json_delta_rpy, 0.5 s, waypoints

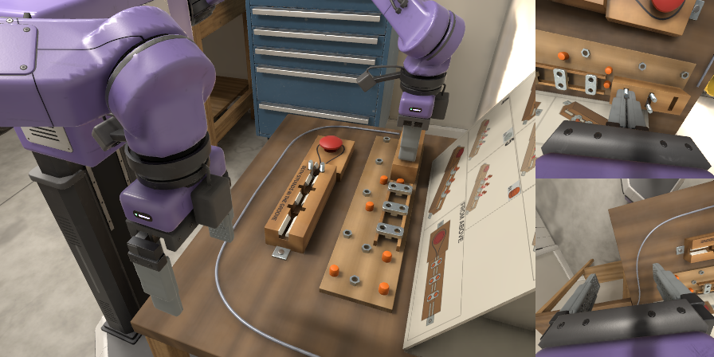R 421 -300 150, 0 0 -100, 0 100 0, 94. L 581 129 62, 0 0 -100, -5 100 0, 7. Base. Camera 623 -520 472, -36 71 -60, 91 42 -5

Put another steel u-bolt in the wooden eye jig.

{"right": {"position": {"x": -0.6, "y": -0.3, "z": -0.7}, "rotation": {"roll": 0.1, "pitch": -0.2, "yaw": 0.0}}, "left": {"position": {"x": -4.0, "y": -3.8, "z": 58.9}, "rotation": {"roll": -0.1, "pitch": 0.2, "yaw": -0.4}, "grip": 0.00}, "base": {"forward": 0.0, "left": 0.0, "turn_left": -0.1}}
